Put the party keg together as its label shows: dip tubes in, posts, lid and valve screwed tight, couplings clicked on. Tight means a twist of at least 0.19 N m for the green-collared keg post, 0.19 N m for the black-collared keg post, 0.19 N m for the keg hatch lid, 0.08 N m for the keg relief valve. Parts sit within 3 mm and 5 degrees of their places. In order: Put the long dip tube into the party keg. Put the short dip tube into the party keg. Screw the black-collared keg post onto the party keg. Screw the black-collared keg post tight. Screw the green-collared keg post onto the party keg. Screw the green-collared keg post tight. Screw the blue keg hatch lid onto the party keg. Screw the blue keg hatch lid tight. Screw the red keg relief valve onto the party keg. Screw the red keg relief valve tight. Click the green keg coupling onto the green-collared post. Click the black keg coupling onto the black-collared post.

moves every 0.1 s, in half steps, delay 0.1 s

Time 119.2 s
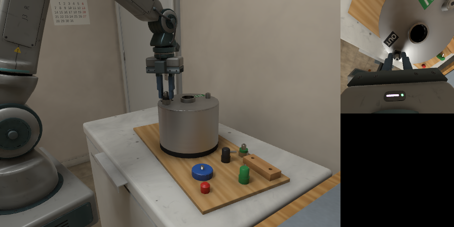C518 R496551446500600500590500457025e437453393

R500500500500610500500
R500500500500610500500
R500500500500610500500
R500500500500612500500
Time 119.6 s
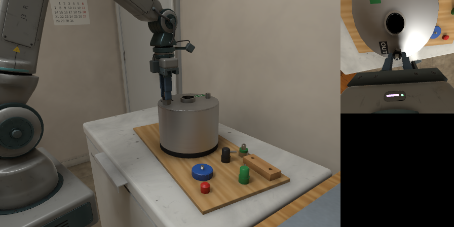C518 R495551446500600500520500402025e435453395

R500500500500612500500
R500500500498610500500
R502500500498610500500
R500500500500612500500
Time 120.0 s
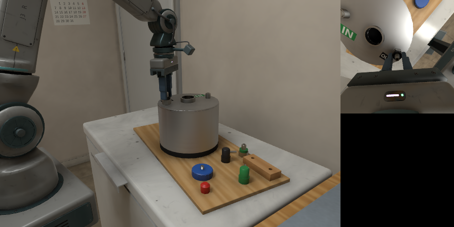C518 R495551446501600500450501413025e434453396

R500500498500612500500
R500500498500610500500
R500500498498610500500
R500500498500610500500
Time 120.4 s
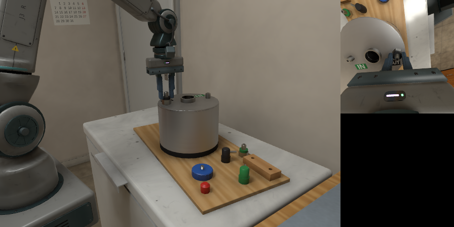C518 R495551446501600501403501478025e432453398

R500500498500612500500
R500500498500608500500
R500500498500574500500
R500500498500530500500
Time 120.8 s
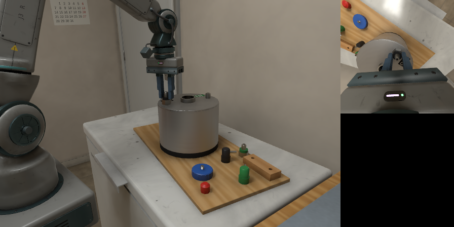C518 R496551446501600501417500556025e431454400

hold
hold
R500500498500500500511
hold
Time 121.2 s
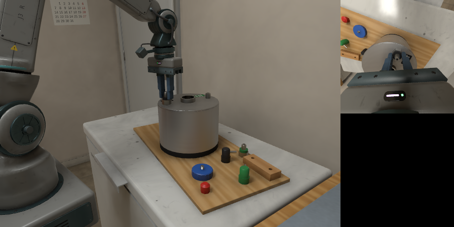C518 R496551446501600501425500566026e430454401

hold
hold
R500500502500488500500
R500500502500460500500
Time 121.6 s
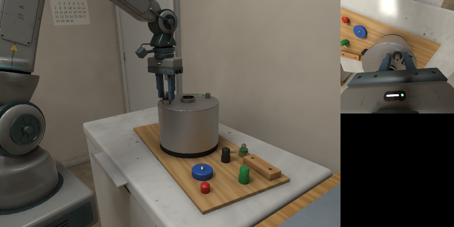C518 R496551446501600501425500566036e430454401

R500500500498430500500
R500500500500406500500
R500500500500392500500
R500500500500388500500
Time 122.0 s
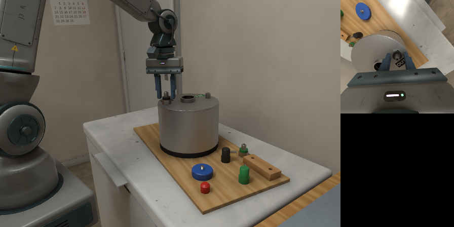C518 R496551446501600500401501516036e431454400

R500500500500388500500
R500500500500386500500
R500500500500386502500
R500500500500386500500
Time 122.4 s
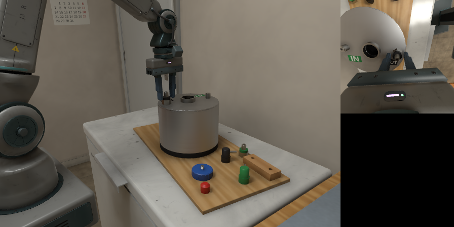C518 R495551446501600500423501437036e433453397

R500500500500404500500
R500500500500448500500
R500500500500484500500
hold
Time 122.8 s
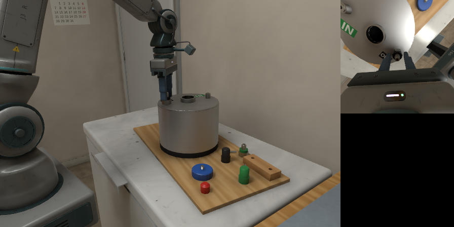C518 R496552446501600500467500405036e435453396

hold
R500498500500500500464
hold
R500500500
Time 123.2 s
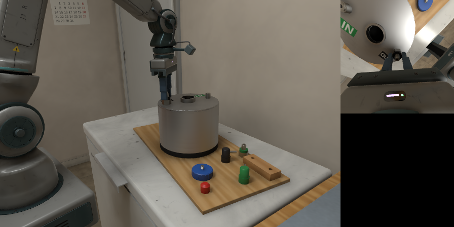C518 R496551446501600500468500405025e434453396

hold
R500500500500512500500
R500500500500538500500
R500500500500568500500
R500500500500592500500
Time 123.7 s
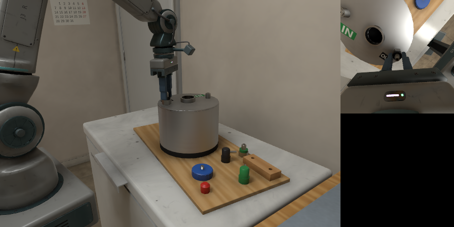C518 R495551446501600500450501413025e434453397

R500500500500598500500
R500500500500580500500
R500500500500560500500
R500500500500546500500
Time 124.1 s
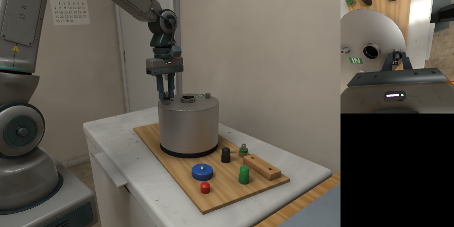C518 R496551446501600500411501455025e433454398

R500500500500538500500
R500500500500530500500
R500500500500524500500
R500500500500520500500
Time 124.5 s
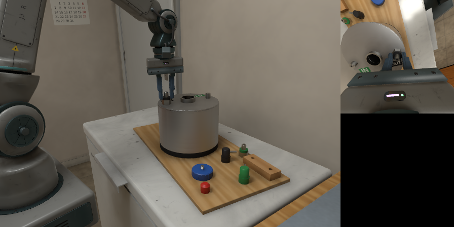C518 R496551446501600500402501483025e432454398

R500500500500518500500
R500500500500514500500
R500500500500510500500
R500500500500508500500
